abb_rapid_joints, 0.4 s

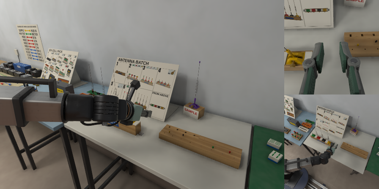R joints -42 82 68 68 59 -50 105, 484 597 145, -1 87 -49, 100 1 0, 26. Torso joints 652. Base. Camera 796 122 476, -51 76 -41, 83 55 -2
MoveAbsJ [-42.4,81.6,68.5,68.4,58.6,-49.8,104.8], vmax, fine, tool0;
g_MoveTo 26.1;
Set_torso [652.1];
Set_base [0.0,0.0,0.0];

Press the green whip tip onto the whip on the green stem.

MoveAbsJ [-43.3,89.6,162.6,162.6,19.7,-72.0,130.0], vmax, fine, tool0;
Set_base [-0.2,0.0,0.0];
